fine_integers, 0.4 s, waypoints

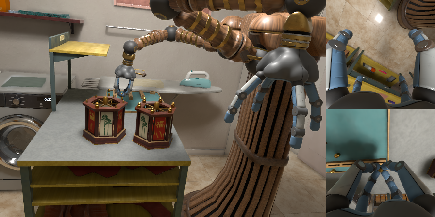R 685 -224 110, 13 1 -99, 63 77 9, 12, tips 0 -16 177, 16 0 177, 0 16 177, -15 0 177. L 202 655 341, 0 0 -100, 0 -100 0, 195, tips 0 110 179, 110 0 179, 0 -110 179, -110 0 179. Base. Camera 512 1218 544, -6 -94 -33, -99 2 10
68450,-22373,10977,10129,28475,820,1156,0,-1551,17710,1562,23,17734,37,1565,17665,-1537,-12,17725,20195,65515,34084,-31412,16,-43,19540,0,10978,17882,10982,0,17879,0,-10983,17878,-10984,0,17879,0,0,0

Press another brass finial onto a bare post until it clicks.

68714,-13025,14784,11456,28083,747,0,0,-951,17310,362,23,17034,37,565,17065,-315,81,17112,20180,65544,34008,-31427,15,-49,19540,0,10979,17881,10986,0,17877,0,-10987,17877,-10987,0,17877,-2,2,-4
